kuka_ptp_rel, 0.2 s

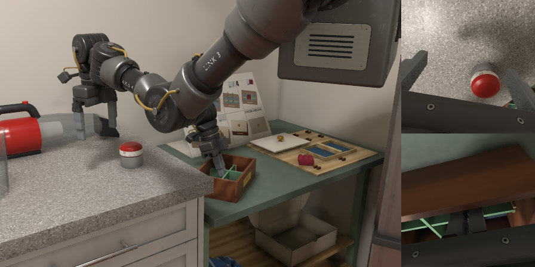R joints 65 20 -115 71 -65 3 -42, 414 -237 809, -35 -3 -94, 8 -100 0, 4. L joints 42 -12 -10 70 -5 -113 20, 626 97 1019, 0 0 -100, 0 -100 0, 110. Torso joints 906. Base. Camera -72 866 1339, 43 -84 -31, -89 -46 1

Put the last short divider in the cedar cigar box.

R: PTP_REL {A1 -0.07, A2 -0.19, A3 -0.06, A4 -0.31, A5 -0.06, A6 0.14, A7 -0.08}
R: GRIP(18.0)
L: PTP_REL {A1 0.03, A2 0.01, A3 0.02, A4 -0.07, A5 0.00, A6 0.03, A7 -0.02}
